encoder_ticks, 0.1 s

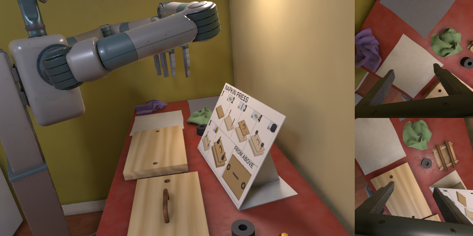R joints 101 30 -85 110 -78 96 -125, 539 -104 304, 0 -1 -100, 44 -90 0, 100. L joints 97 32 -89 95 96 -94 78, 631 153 255, -1 0 -100, 25 -97 0, 100. Torso joints 753. Base. Camera -78 -1125 565, 47 81 -36, 83 -54 -14
3195,2393,1075,3301,1162,3145,625,100,3146,2412,1034,3131,3141,979,2935,100,753,0,0,2048

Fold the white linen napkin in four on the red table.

3163,2348,1051,3279,1118,3111,567,92,3120,2423,1021,3110,3110,1006,2997,92,753,0,0,2048
